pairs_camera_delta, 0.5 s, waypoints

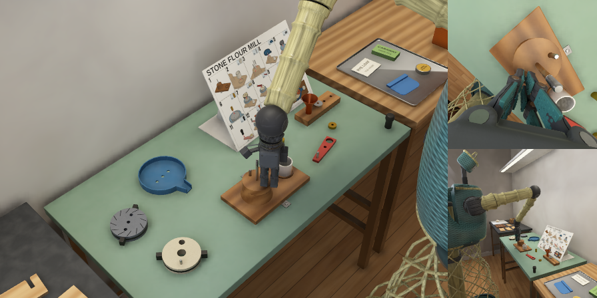R 135 92 1644, 3 72 69, 16 -69 71, 6. Base. Camera 1299, -3 -73 -69

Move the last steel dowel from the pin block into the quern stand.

position x=+0 y=+4 z=+4 rotation rx=+0.0 ry=+0.0 rz=+0.1 grip=-6 | base forward=+0 left=+0 turn_left=+0.0
